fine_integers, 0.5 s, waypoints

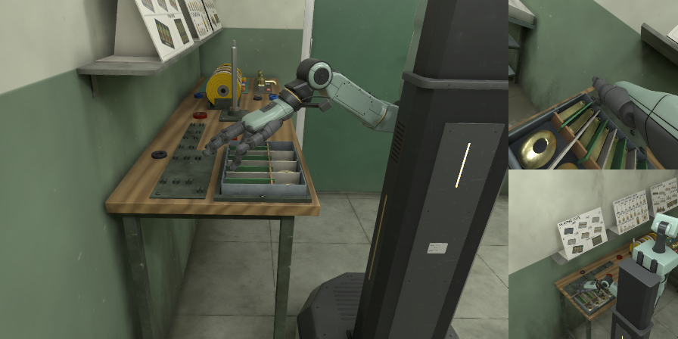R -95 462 54, -7 12 -99, -33 93 14, 9, tips 69 124 88, 27 121 150, 6 184 122, -22 173 116. Base. Camera -880 478 407, 90 -1 -43, 0 -100 2
-9539,46191,5438,5190,-30407,-2082,927,6914,12400,8789,2698,12075,15044,590,18399,12159,-2223,17314,11632,0,0,0

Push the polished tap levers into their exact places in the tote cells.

-7845,44477,4020,7900,-29501,-3845,1120,6919,12375,8782,2708,12425,14920,589,18398,12161,-2220,17314,11630,0,-1,5
